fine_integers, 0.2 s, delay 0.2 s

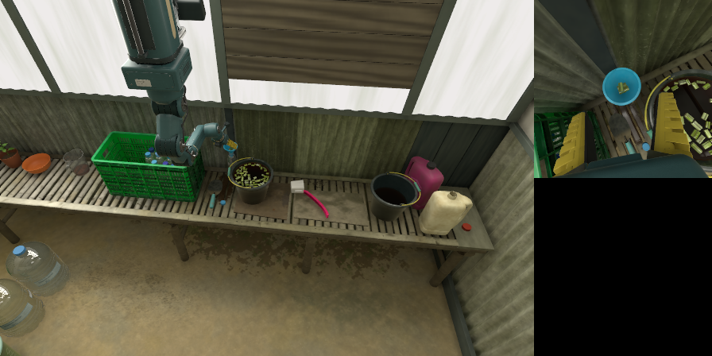R 400 -84 325, 51 -12 -85, -21 -98 1, 92. Base. Camera -971 -471 1520, 69 7 -72, 11 -99 0
40020,-8435,32452,29469,-3145,8329,9190,0,0,0

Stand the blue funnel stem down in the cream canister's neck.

40862,-8697,31033,29488,-3124,8380,9192,2,0,0
